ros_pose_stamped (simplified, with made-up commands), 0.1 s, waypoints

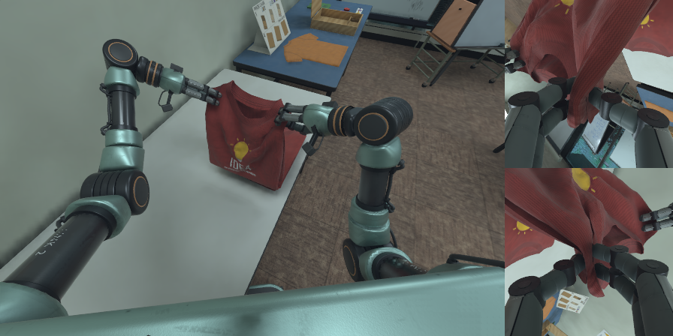R 521 -131 353, 66 53 -53, 4 68 73, 4, tips 0 -11 145, 12 11 146, -12 10 146. L 642 52 352, 1 -87 -50, 80 31 -51, 1, tips 0 7 141, 12 -11 146, -12 -11 146. Base. Head -6 54. Camera 127 -8 710, 58 -6 -81, -10 -100 0
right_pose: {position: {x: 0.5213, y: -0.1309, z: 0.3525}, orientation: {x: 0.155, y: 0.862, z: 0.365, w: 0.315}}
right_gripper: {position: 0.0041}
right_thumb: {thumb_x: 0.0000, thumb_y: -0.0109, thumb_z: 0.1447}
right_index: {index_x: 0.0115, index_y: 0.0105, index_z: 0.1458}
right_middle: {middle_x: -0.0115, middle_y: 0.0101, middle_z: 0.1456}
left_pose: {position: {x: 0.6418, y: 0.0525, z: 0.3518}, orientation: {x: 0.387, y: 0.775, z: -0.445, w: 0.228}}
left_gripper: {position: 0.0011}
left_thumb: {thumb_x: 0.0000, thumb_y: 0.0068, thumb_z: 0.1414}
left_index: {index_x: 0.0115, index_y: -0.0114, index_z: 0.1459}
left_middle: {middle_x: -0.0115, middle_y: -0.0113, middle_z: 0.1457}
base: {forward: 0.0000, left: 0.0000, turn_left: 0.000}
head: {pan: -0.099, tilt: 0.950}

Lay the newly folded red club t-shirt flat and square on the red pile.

right_pose: {position: {x: 0.5289, y: -0.1398, z: 0.3472}, orientation: {x: 0.156, y: 0.862, z: 0.365, w: 0.315}}
right_gripper: {position: 0.0000}
right_thumb: {thumb_x: 0.0000, thumb_y: 0.0012, thumb_z: 0.1393}
right_index: {index_x: 0.0115, index_y: 0.0018, index_z: 0.1416}
right_middle: {middle_x: -0.0115, middle_y: 0.0003, middle_z: 0.1417}
left_pose: {position: {x: 0.6502, y: 0.0433, z: 0.3471}, orientation: {x: 0.382, y: 0.774, z: -0.448, w: 0.233}}
left_gripper: {position: 0.0000}
left_thumb: {thumb_x: 0.0000, thumb_y: -0.0135, thumb_z: 0.1294}
left_index: {index_x: 0.0115, index_y: 0.0098, index_z: 0.1353}
left_middle: {middle_x: -0.0115, middle_y: 0.0098, middle_z: 0.1353}
base: {forward: -0.0005, left: 0.0004, turn_left: 0.000}
head: {pan: -0.113, tilt: 0.952}
